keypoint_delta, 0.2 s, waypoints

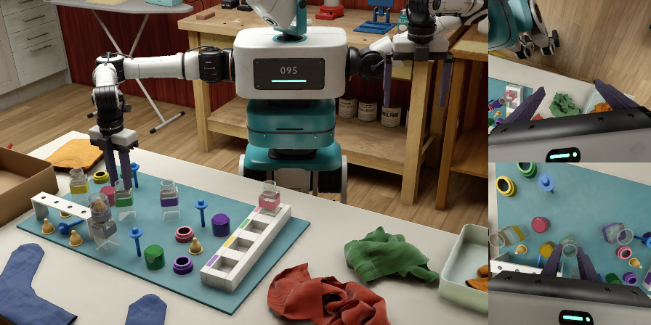R -384 792 1367, 0 100 0, 88 0 -47, 37. L 416 586 1372, 0 100 0, 99 0 -12, 128. Base. Camera 916, -2 48 88, 100 5 0

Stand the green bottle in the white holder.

R504485497505499497497499501 B500500500
